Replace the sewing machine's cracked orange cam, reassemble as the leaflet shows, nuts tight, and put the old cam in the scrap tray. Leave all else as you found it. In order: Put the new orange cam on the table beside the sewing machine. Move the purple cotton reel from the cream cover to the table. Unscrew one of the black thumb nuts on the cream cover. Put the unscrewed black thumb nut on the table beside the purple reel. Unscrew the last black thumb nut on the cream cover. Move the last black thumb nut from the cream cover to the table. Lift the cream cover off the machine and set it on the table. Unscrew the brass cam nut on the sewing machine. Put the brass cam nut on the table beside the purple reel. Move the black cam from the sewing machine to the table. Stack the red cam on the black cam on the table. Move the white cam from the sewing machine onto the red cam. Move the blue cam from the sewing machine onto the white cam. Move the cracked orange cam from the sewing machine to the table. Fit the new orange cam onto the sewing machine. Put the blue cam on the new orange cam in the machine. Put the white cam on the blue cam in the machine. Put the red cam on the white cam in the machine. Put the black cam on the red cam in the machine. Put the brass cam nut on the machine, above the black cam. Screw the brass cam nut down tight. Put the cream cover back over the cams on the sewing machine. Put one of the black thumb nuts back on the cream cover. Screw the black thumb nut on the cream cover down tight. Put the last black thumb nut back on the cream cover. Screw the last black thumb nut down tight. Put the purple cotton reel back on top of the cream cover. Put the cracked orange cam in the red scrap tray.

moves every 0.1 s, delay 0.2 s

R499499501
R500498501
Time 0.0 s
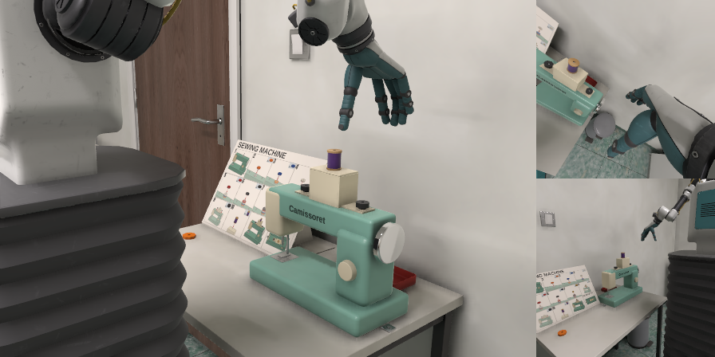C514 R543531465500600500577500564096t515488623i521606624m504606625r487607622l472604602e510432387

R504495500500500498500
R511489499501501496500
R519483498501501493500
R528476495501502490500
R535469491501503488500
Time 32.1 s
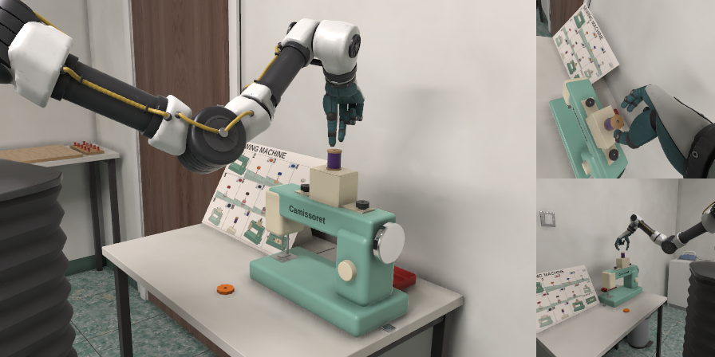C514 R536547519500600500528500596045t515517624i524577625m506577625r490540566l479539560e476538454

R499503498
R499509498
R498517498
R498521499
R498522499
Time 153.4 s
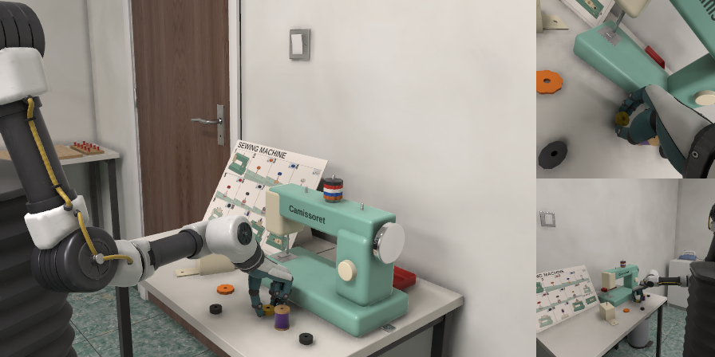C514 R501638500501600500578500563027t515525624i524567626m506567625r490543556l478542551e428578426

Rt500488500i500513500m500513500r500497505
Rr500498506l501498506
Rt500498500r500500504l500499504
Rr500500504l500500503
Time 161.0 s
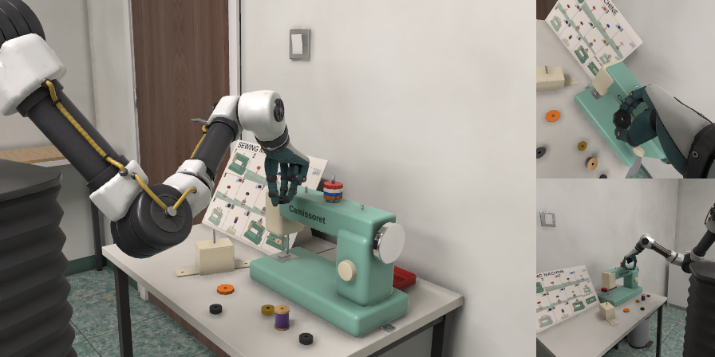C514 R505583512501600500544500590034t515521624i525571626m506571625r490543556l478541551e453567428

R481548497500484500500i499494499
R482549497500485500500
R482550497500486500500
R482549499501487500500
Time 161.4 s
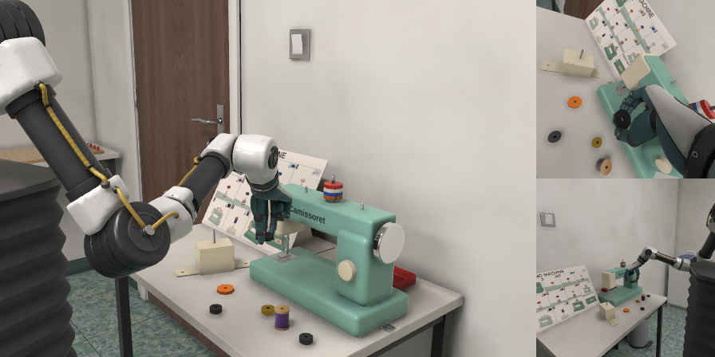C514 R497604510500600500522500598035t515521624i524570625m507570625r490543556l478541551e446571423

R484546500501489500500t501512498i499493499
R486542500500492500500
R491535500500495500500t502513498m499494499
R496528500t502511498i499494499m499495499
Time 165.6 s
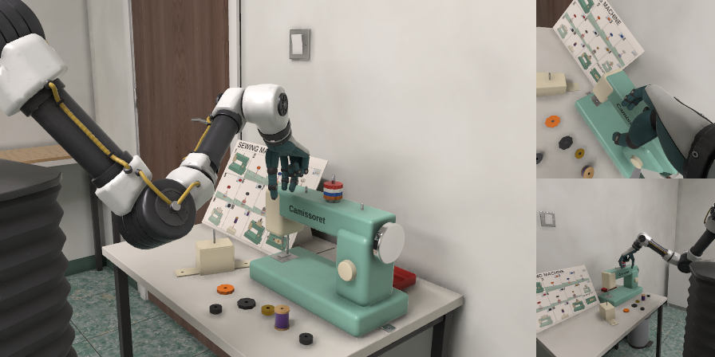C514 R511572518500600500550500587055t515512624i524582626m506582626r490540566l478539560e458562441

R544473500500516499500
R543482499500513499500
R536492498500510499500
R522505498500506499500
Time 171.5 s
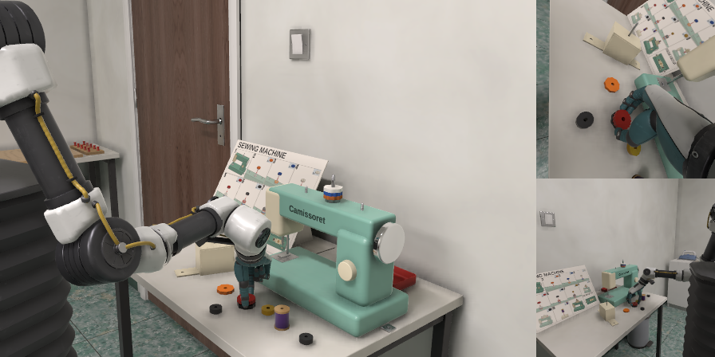C514 R488636509500600500502500600034t515521624i524570625m506571625r490543556l478542551e437576427

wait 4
R500499501
hold
hold
R499499500
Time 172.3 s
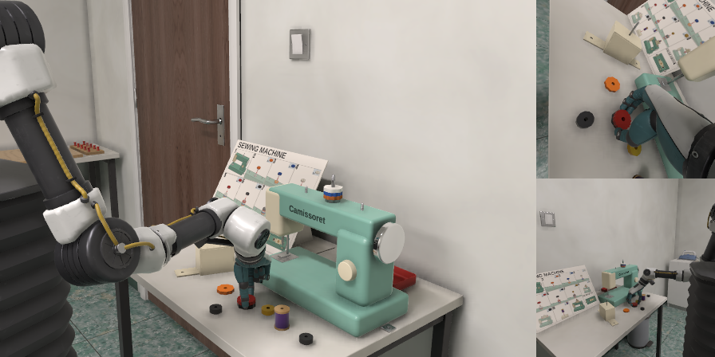C514 R489636510501600500502500600034t515521624i524570625m506570625r490543556l478542551e437576428

hold
Rt501509498i499494499m500496499
Rt500502500i500499500m500499500
Rt500499500i500502500m500502500
Rt500497500i500504500m500504500
Rt500494500i500508500m500508500r500499501l500500501
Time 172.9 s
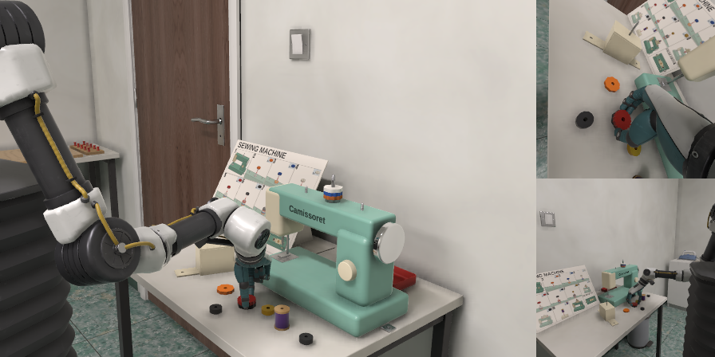C514 R488636510501600500502500600037t515519624i524571625m506571625r490543556l478542551e437576428

Rt500491500i500510500m500510500r500498504l500499504
Rt500494500r500499503l500499503
Rt500498500r500499506l501498505
Rl500500503
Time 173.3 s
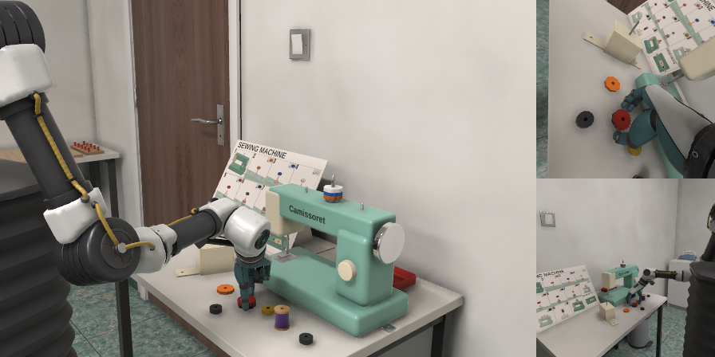C514 R488636510501600500502500600054t515511624i524581625m506581625r490541559l478541554e437576428

Rr500500504l500500503
Rr500500502l500500502
Rr500500502
hold
Rr500500502l501500501
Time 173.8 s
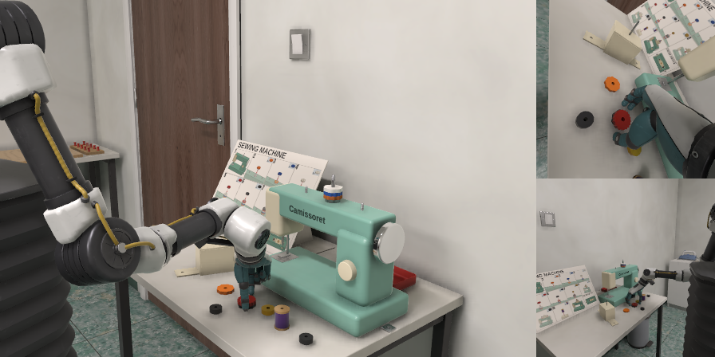C514 R488636510501600500502500600055t515512624i524582625m506582625r490541565l478540558e437576428

R499497500r500499501
R499491500r500499501
R500484500l500499501
R502474499
R504466499500502500500
R509456499500504500500
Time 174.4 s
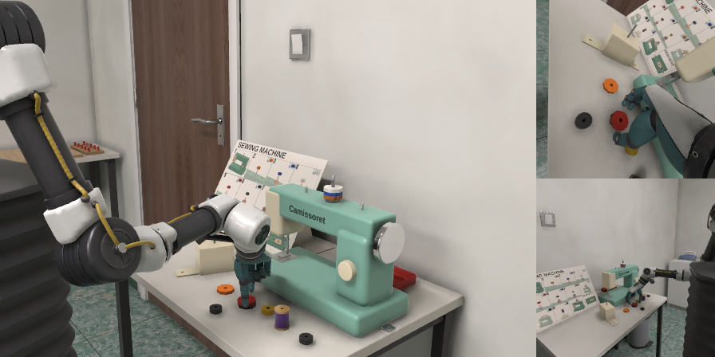C514 R489632510501600500502500600055t515512624i524582625m506582625r490540566l479539559e438575426

R512451500500505501500
R515447503500507501500
R516447506500510500500
R518446508500512500500
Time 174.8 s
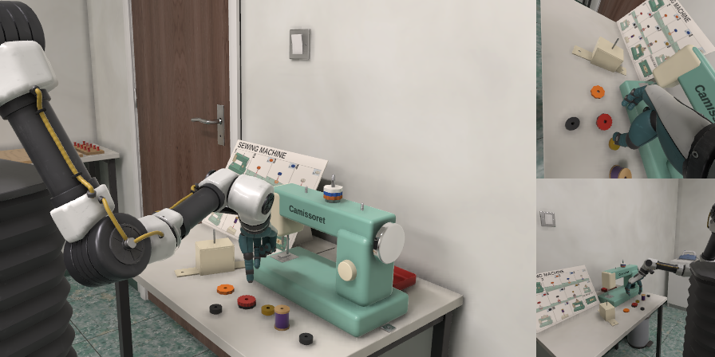C514 R493614509501600500508500600055t515512624i524582625m506582625r490540566l478539560e445571423

R518447509500514500500
R519449510500515500500
R522450511500517500500
R524452511500518500500
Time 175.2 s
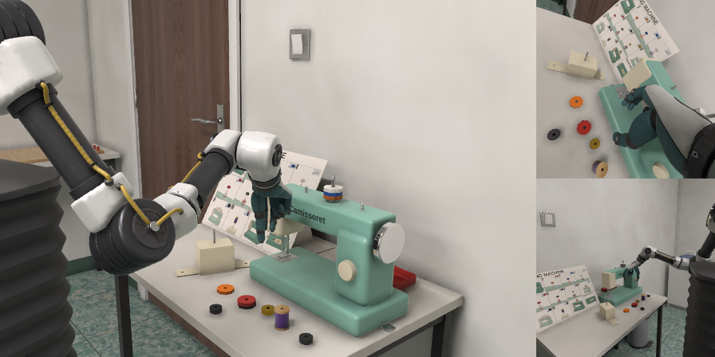C514 R501592513501600500526500597055t515512624i524582625m506582625r490540566l478539560e453567428

R527454512500518500500
R531456511500518500500
R535460509500518500500
R540466506500517500500
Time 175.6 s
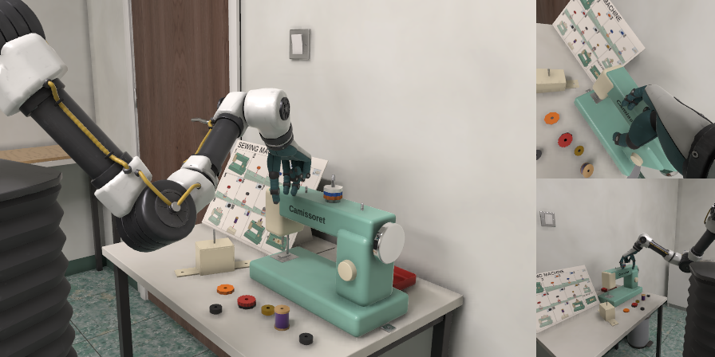C514 R512573517500600500550500587055t515512624i524582625m506582625r490540566l478539560e459561441

R542475503500515500500
R539487499500512499500
R531498496500508499500
R517512496
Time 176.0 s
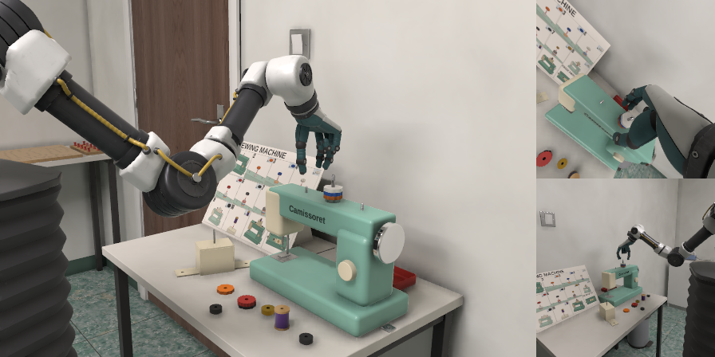C514 R529561520499600500568500573055t515512624i524582625m506582625r490540566l478539560e466552453

R505520498500501499500
R499525499
R498523500
R498517500
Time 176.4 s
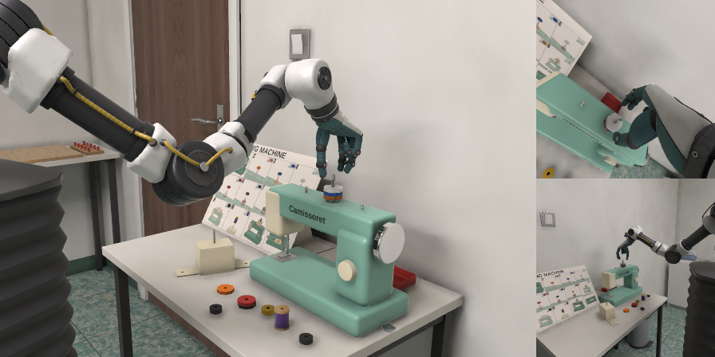C514 R536567519499600500572500569055t515512624i524582625m506582625r490540566l478539560e465553452

R498509500
hold
hold
hold
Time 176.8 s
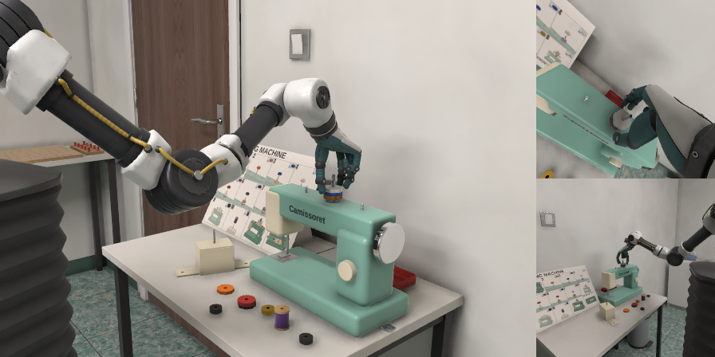C514 R536574519500600500572500569055t515512624i524582625m506582625r490540566l478539560e464555451

hold
hold
hold
R498498499
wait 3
Rt500505500i500495500m500495500
hold
Rt500505500i500495500
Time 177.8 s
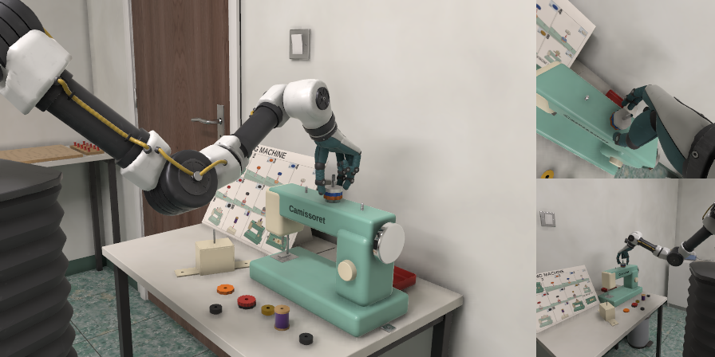C514 R536574519500600500572500569054t515513624i524581625m506581625r490540566l478539560e464555451

Rt500504500i500495500m500495500
Rt500504500i500495500
Rt500504500i500495500m500496500
Rt500504500i500495500m500496500
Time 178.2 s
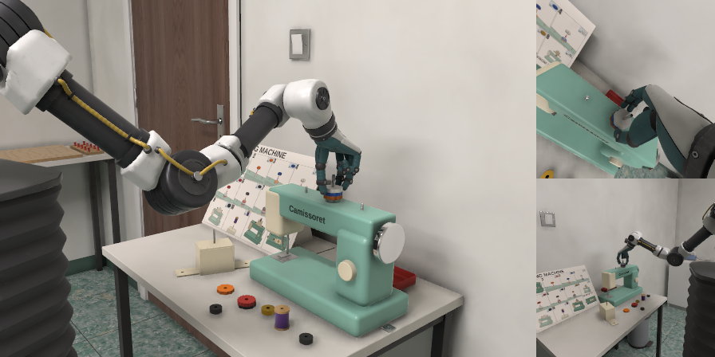C514 R536574519500600500572500569040t515519624i524573625m506574625r490540566l478539560e464555451

Rt500504500i500495500m501496500
Rt500499500i499500500m501499500
Rt501505499i499497499m500499499
Rt501511498i499495499m500496499r500500497l501501498
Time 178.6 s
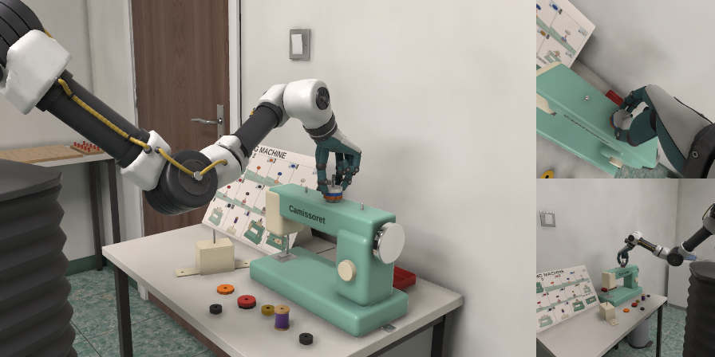C514 R536574519500600500572500569037t515520625i524572626m507572625r490540566l478539560e464555451

Rt501515497i499492498m499494498
Rr500500497l501500497
Rt501514497i499491498m500493498r500500497l501500497
Rr500500497
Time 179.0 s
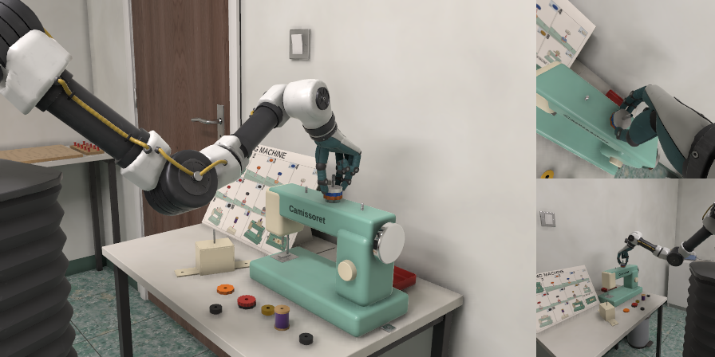C514 R536574519500600500572500569035t515522624i524572625m506572625r490540563l479540558e464555451

Rt501511498i499493499m500495499r500500497l500500498
Rt501510498m500496499r500500497l500500498
Rl500500498
R499493500r500501497l500501498
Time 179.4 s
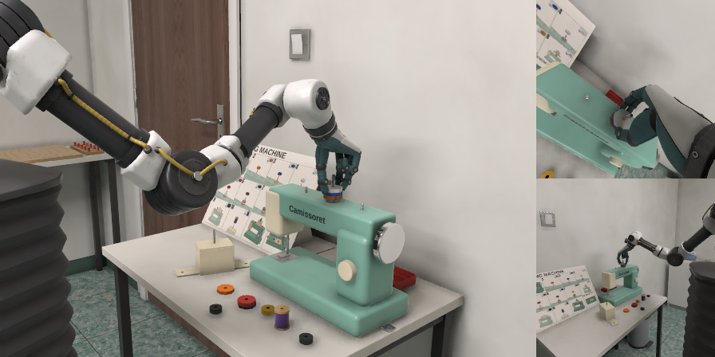C514 R536574519500600500572500569035t515522624i524572625m506572625r490540560l479539555e464555451

R499487499l500501498
R498479499
R498473500
R496473500r499501499l500501499
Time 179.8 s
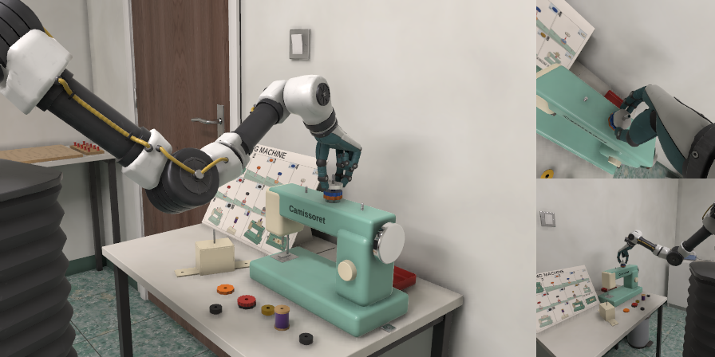C514 R536568519500600500572500569035t515522624i524572626m506572625r491541557l479541552e465553451

R492477501500499500500
R481485502500497500500
R468493503500495500500r500502499
R458506500499492500500
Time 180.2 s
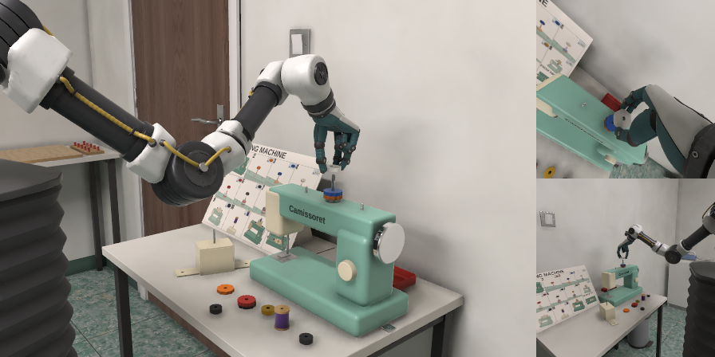C514 R532561519500600501571500571035t515522624i524571626m506572625r490541556l478541551e466552453

R454520496500489500500t501512498m500495499
R458532492500486500500t501513497i500492498m500494498
R463541490500484501500t501514497m500493498
R470545489500483501500
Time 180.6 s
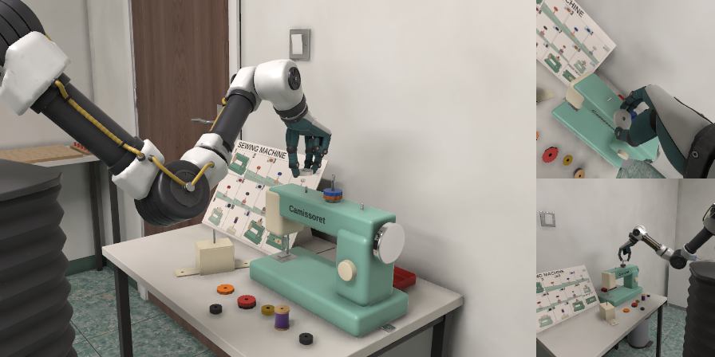C514 R515569518501600500560499580035t515522624i524571626m506572625r490543556l478542551e459561444

R474547488500483501500
R476549489500482500500m499494499
R478549490500482500500t501512498i499493499m499495499
R478551490500483500500t501510498i499494499m500496499
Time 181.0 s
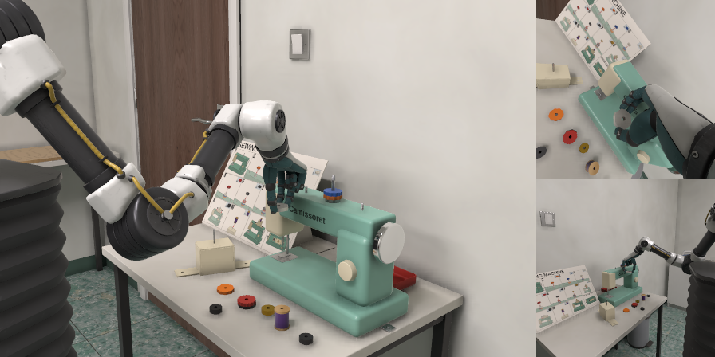C514 R504588513500600500538500592034t515522624i525571625m506571625r490543556l478542551e453567429

R479551491500484501500
R479550493501484501500
R479549496501486500500
R480545498500489500500
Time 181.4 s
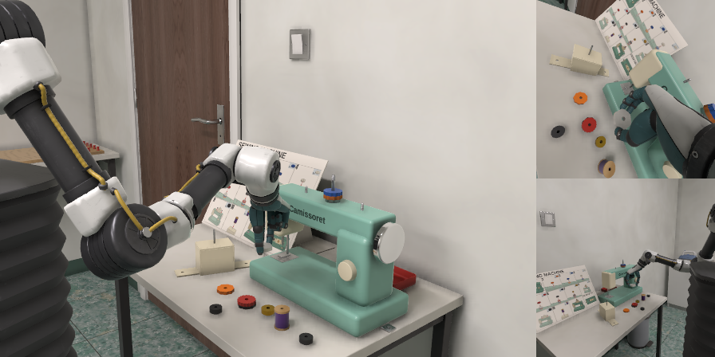C514 R495610510499600500515500599035t515521624i525571625m506571625r490543556l478542551e446571423

R482537501500492500500
R487531501500495500500
R494527501
R499521500
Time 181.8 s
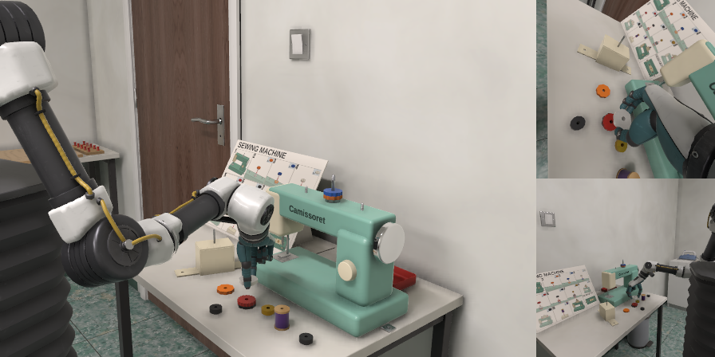C514 R489627509499600500502500600035t515521624i525571625m506571625r490543556l478542551e439574425

R499514500
R499506501
hold
R500498500
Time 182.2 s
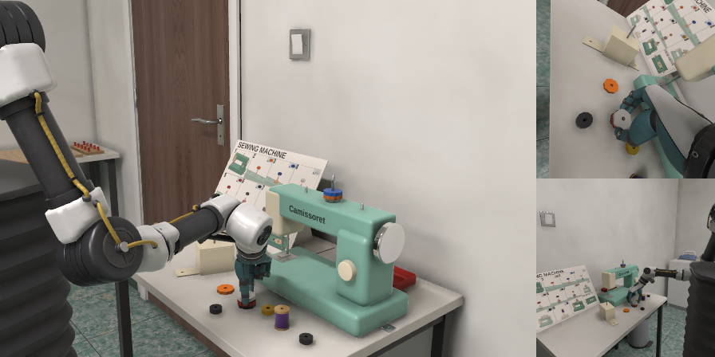C514 R488634509499600500502500600035t515521624i525571625m506571625r490543556l478542551e438575427

hold
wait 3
R499499501
R500499501
hold
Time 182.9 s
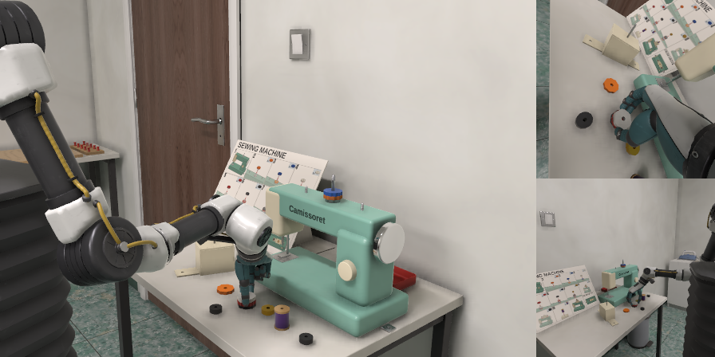C514 R489634509499600500502500600035t515521624i525571625m506571625r490543556l478542551e438575427

Rt502510499
hold
hold
Rt501507499i499496499m500497499
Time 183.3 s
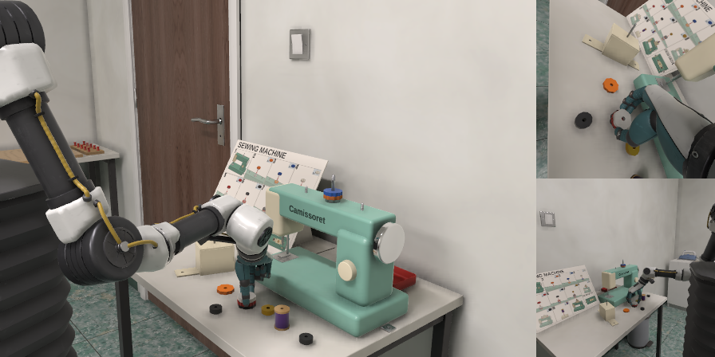C514 R489635510499600500502500600035t515521624i525571625m506571625r490543556l478542551e438575427

Rt500502500i500499500m500499500
Rt500498500i500502500m500502500
Rt499496500i500504500m500504500
Rt500494500i500508500m500507500r500499501l500500501
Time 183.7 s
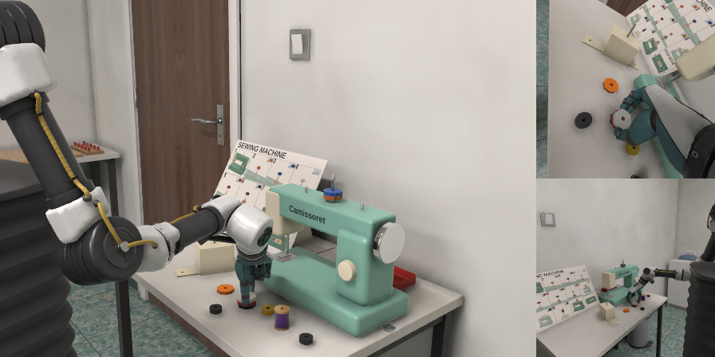C514 R489635510499600500502500600037t516520625i525572626m506572625r490543556l478542551e438575427

Rt500492500i500509500m500509500r500498504l500500503
Rt500494500l500499503
Ri499503500r500499507l501498505
Rr500499505
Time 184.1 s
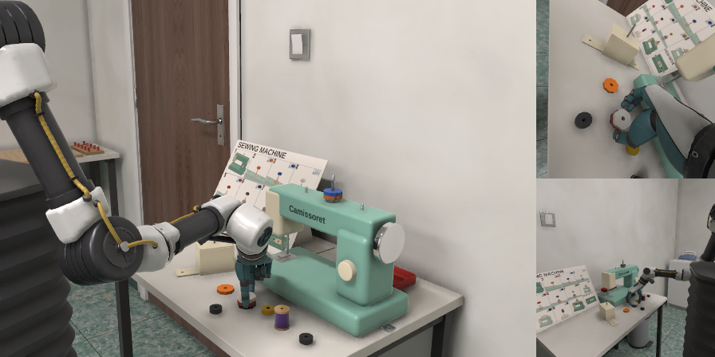C514 R489635510499600500502500600054t515512625i525581626m506581625r490541559l478541553e438575427

Rr500499504l500500503
Rr500500502l500500502
Rr500500502l500500502
Rr500500502
Rt500501500
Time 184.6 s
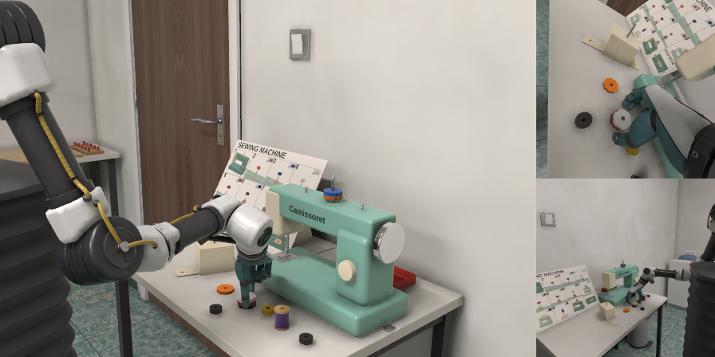C514 R489635510499600500502500600056t515511625i524582626m506582625r490540565l478540559e438575427

R499497500
R499491500
R500483500
R502472499
R506463498500501500500
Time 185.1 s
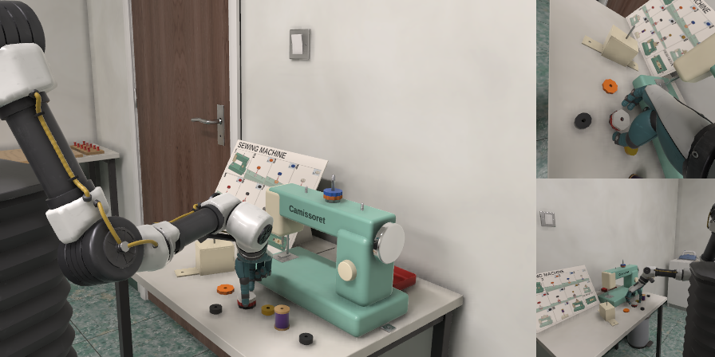C514 R489631510499600500502500600055t515512625i524582626m506582625r490540566l478540559e438575426

R512454498500503500500
R517450500500504500500
R519447503500506500500
R519447505500508500500
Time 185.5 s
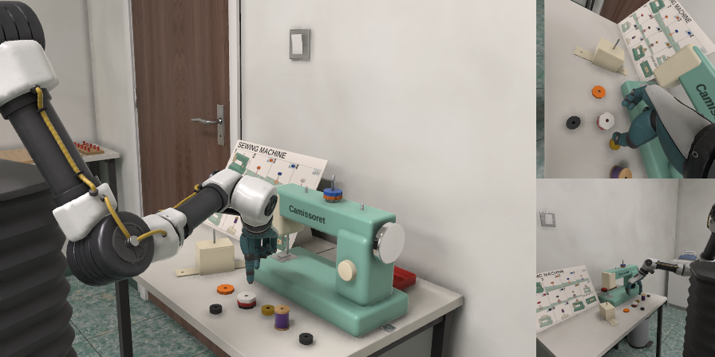C514 R494614509500600501505499600055t515512625i524582626m506582625r490540566l478540559e446571422

R519446508500510500500
R519446510499513500500
R520448512499516500500
R522449513500517500500
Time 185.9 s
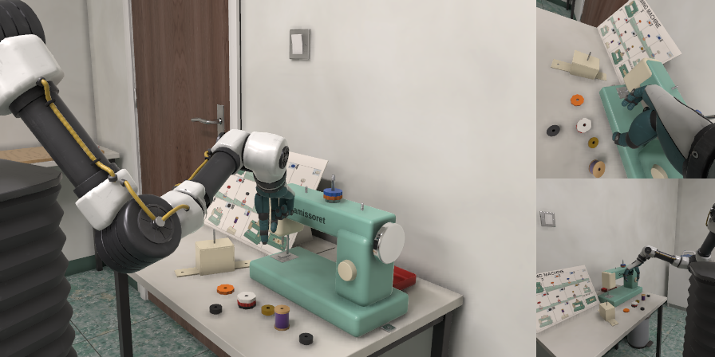C514 R502592512500600500520500598055t515512625i524582626m506582625r490540566l478540559e455565425

R524452512500518500500
R526456511500519500500
R529460510500520499500
R534465508499520499500
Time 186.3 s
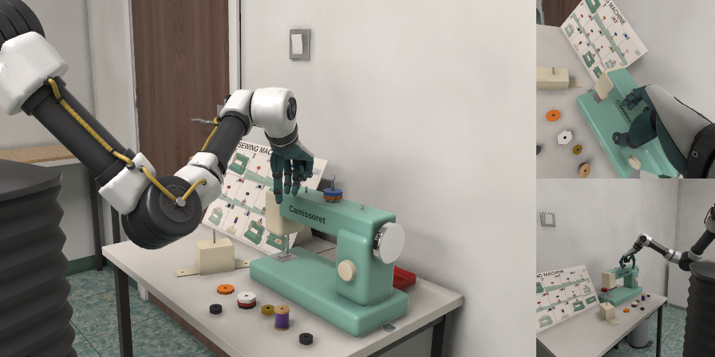C514 R512573517499600501544500590055t515512625i524582626m506582625r490540566l478540559e461561438

R539472505499519499500
R542479502500517499500
R537491499500513499500
R526503497500508499500
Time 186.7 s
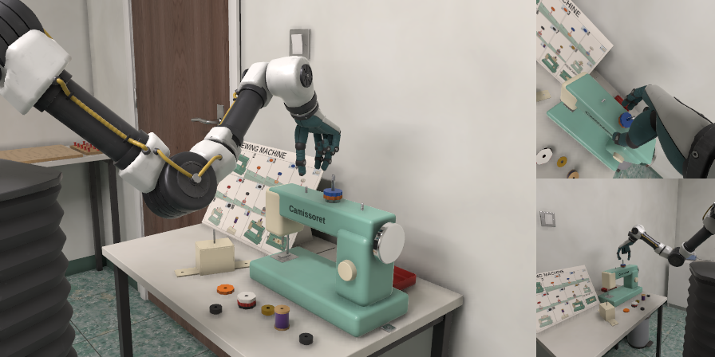C514 R529561520500600500567500574055t515512625i524582626m506582625r490540566l478540559e465553451

R512516497
R502524498
R498528499
R498525500
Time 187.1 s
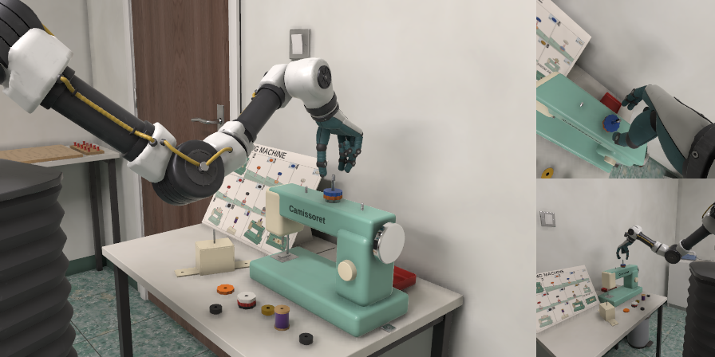C514 R536567519500600500572500569055t515512625i524582626m506582625r490540566l478540559e466552452

R498517500
R499509500
hold
hold
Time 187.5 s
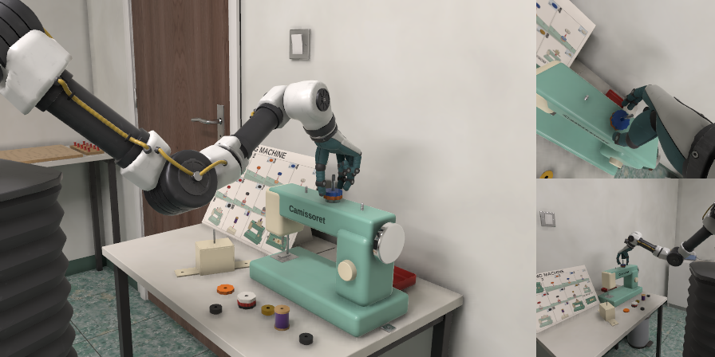C514 R536575519500600500572500569055t515512625i524582626m506582625r490540566l478540559e463555451

R498498500
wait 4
R498497499
hold
hold
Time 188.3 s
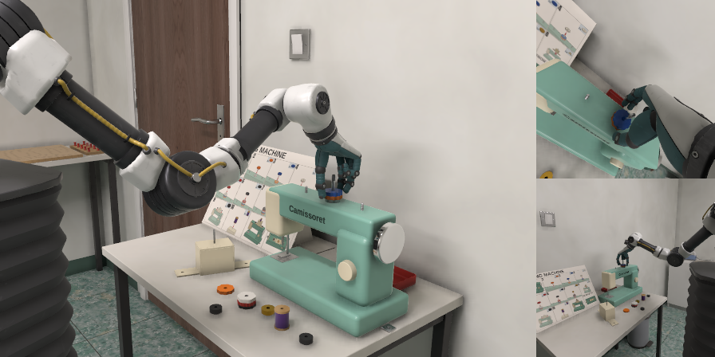C514 R536576519500600500572500569055t515512625i524582626m506582625r490540566l478540559e463555451

hold
Rt500505500i500495500m500495500
hold
Ri500495500m500495500
Rt500504500i500495500m500495500
Rt500504500i500495500m500495500
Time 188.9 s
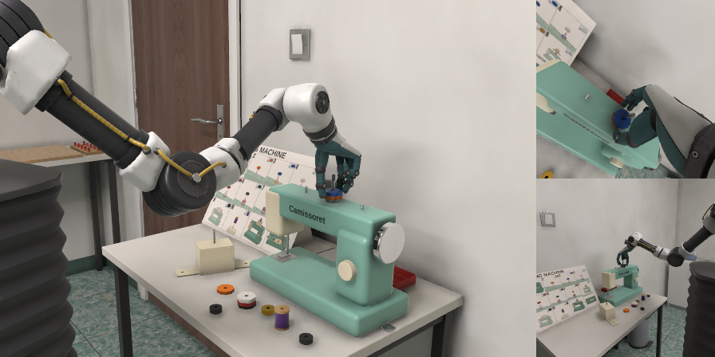C514 R536576519500600500572500569047t515516625i524578626m506578625r490540566l478540559e463555451

Rt500504500i500494500m500495500
Rt500505500i500494500m500495500
Rt500505500i500494500m500495500
Rt500503499i500498499m500499499
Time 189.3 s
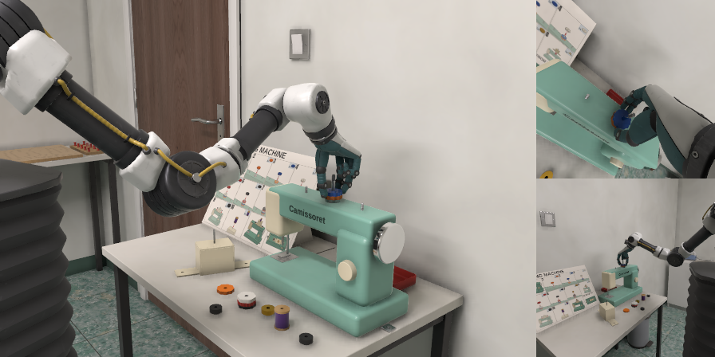C514 R536576519500600500572500569037t515520625i524572626m506572625r490540566l478540559e463555451

Rt500508498i499496499m500498499r500500499l501500499
Rt501514497i499494498m500495498r500500497l501500497
Rt501515497i499492498m500494498
Rt501515497i499491498m500493498r500500497
Rr500500497l500500498
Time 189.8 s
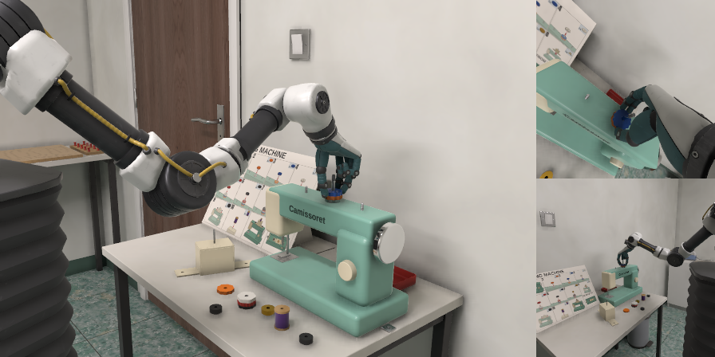C514 R536576519500600500572500569035t515521624i524571625m506571625r490540564l479540557e463555451

Rl500500498
Rr500500497l500501498
hold
Rt502515497r500501497l500501498
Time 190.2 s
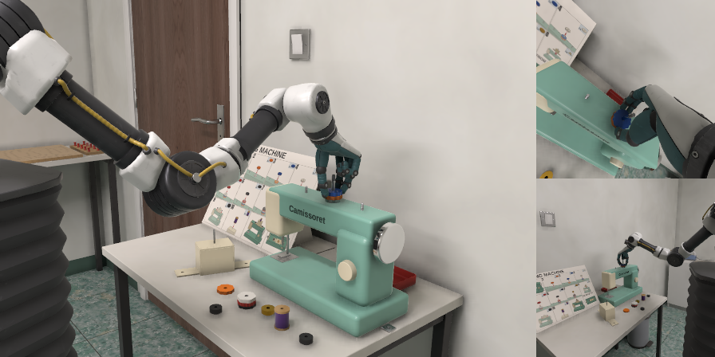C514 R536576519500600500572500569034t515521624i524571625m506571625r490540560l479540554e463555451

R498493499
R498487499
R498479500r500501498l500501498
R498474500
R498472500
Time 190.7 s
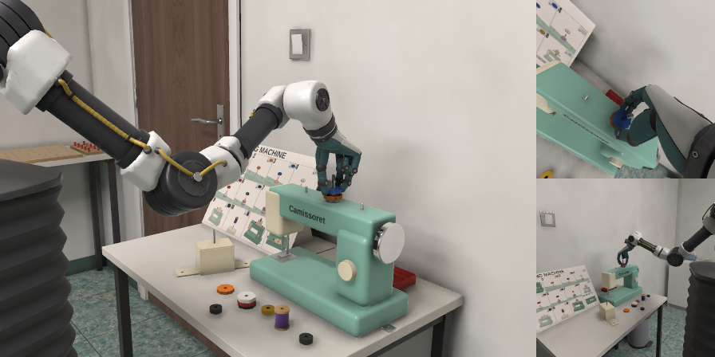C514 R536573519500600500572500569034t515522624i524571625m506571625r490541558l478541552e464554451

R497473499r499501499
R488478498500498500500
R476484496500496500500
R464497492499493500500
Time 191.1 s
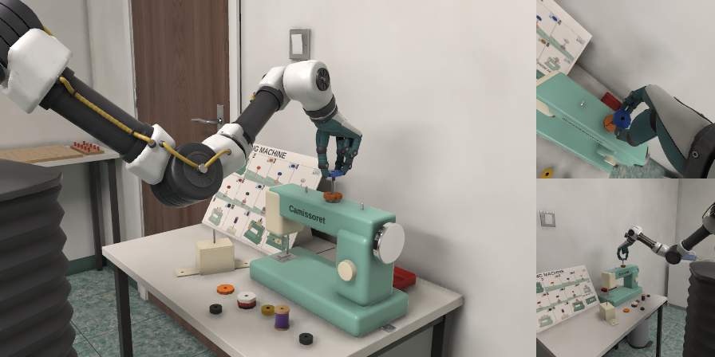C514 R534561519501600500571499570034t515522624i524571625m506570625r490542556l478542551e466551452

R455507490500489500500
R454521490500486501500
R457533490500485501500
R465543492500484501500
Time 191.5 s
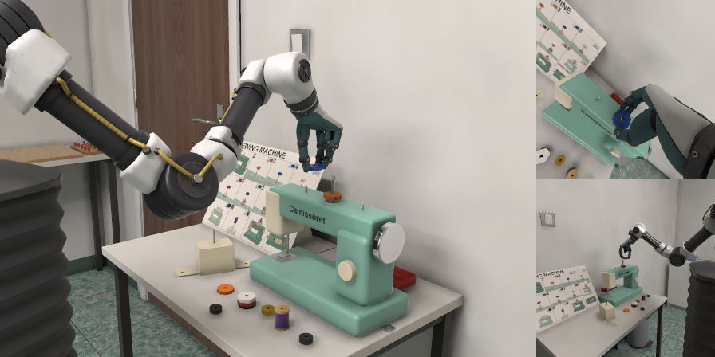C514 R520563516501600500563499578034t515522624i524571625m506570625r490542556l478542551e463558441

R471547493500482501500
R474550494500482501500
R477549495500482500500
R478551496500483500500
